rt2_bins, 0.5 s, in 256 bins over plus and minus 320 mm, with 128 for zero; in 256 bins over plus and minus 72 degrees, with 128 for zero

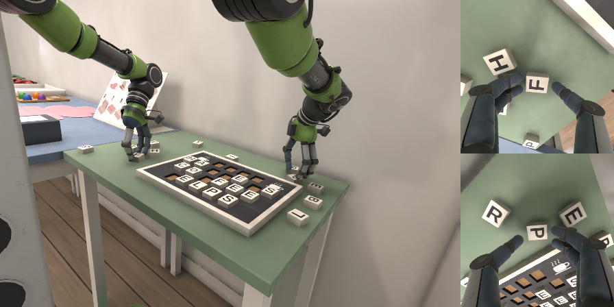R 522 -141 42, -1 -1 -100, -39 -92 1, 44, tips 0 -31 146, 12 30 146, -12 30 147. L 231 243 26, 1 1 -100, -81 -58 -2, 45, tips 0 32 146, 12 -30 147, -12 -30 147. Base. Camera -89 -453 296, 69 65 -32, 71 -70 9

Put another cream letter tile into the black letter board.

0 128 128 128 128 128 128 165 128 128 128 128 128 128 128 128 128 128 129 127 128 128 128 184 128 126 128 128 130 128 128 130 128 128 128 128
